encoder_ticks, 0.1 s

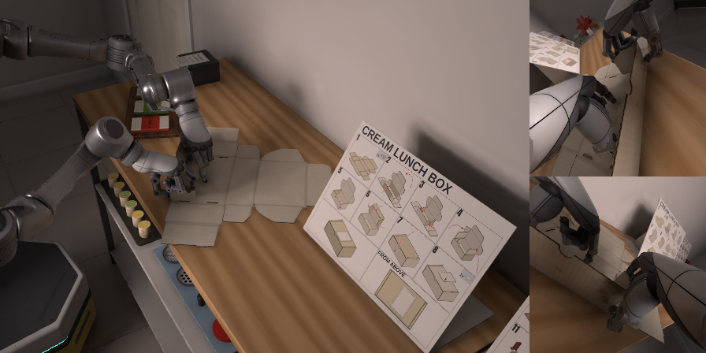R joints 58 43 -63 112 24 -80 77, 702 -103 31, 21 1 -98, 98 4 21, 26, tips 15 22 124, 17 82 121, 7 47 80, -11 43 71. L joints 66 37 -58 92 68 -60 10, 721 31 16, 1 0 -100, -59 81 0, 63, tips 10 3 134, 16 -105 135, 6 -47 80, -11 -43 71. Torso joints 579. Base. Camera 1030 -1174 920, -8 79 -60, 99 10 0
2712,2539,1330,3320,2318,1138,2919,26,15,22,124,17,82,121,7,47,80,-11,43,71,2799,2474,1387,3097,2826,1362,2164,63,10,3,134,16,-105,135,6,-47,80,-11,-43,71,579,0,0,2048

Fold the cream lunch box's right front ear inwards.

2733,2512,1332,3300,2348,1113,2917,30,14,15,125,17,79,123,7,47,81,-11,44,71,2791,2472,1384,3093,2823,1369,2161,61,10,1,134,16,-105,136,6,-47,80,-11,-43,72,578,0,0,2048
